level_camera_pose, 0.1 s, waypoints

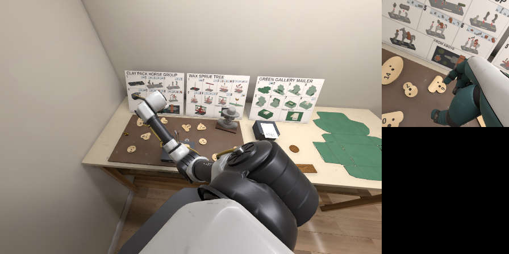R -203 533 540, -29 96 0, 13 3 99, 34, tips 15 13 125, 15 80 125, 7 43 74, -10 40 66, -22 39 59. Base. Head -45 50. Camera 694, 0 77 64, 100 0 0
R449633385471596500513503599034t500500500i500500500m500500500r500500500l500500500 B500500500 E500500

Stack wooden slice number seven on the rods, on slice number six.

R438648391474596502515502599034i500501500l500500499 E505501
